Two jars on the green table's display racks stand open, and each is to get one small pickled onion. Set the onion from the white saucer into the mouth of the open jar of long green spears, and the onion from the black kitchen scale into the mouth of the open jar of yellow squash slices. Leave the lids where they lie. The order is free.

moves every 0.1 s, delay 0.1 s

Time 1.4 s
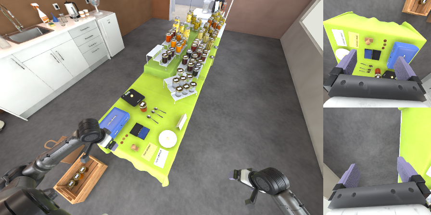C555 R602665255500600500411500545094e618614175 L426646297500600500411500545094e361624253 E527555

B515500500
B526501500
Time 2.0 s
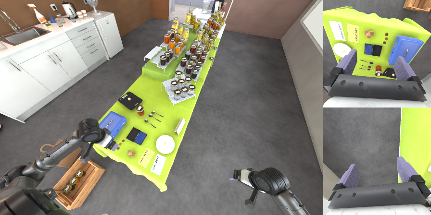C555 R601665255500600500411500545094e618614176 L425646297500600500411500545094e361624253 E527555

B564501500
B566501499
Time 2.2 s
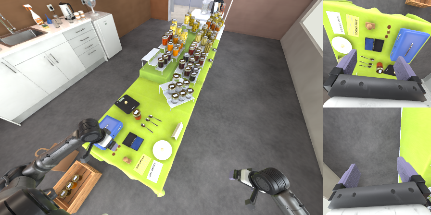C555 R601665255500600500411500545094e618614175 L425646297500600500411500545094e361624253 E527555

B566501499
B565502500
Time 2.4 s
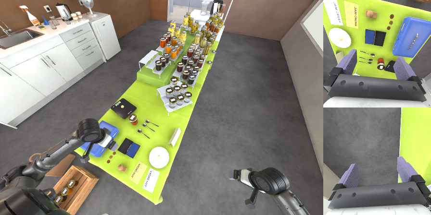C555 R602665255500600500411500545094e618614175 L426646297500600500411500545094e361624253 E527555

B562501500
B557501499
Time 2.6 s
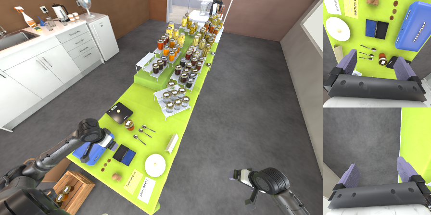C555 R602665255500600500411500545094e618614175 L426646297500600500411500545094e361624253 E527555

B551501499
B543501500
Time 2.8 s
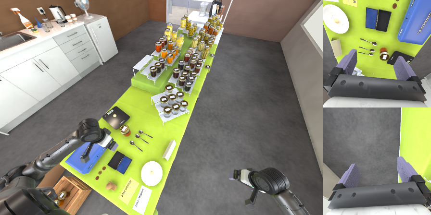C555 R602665255500600500411500545094e618614175 L426646297500600500411500545094e361624253 E527555

B533501500
B523500500
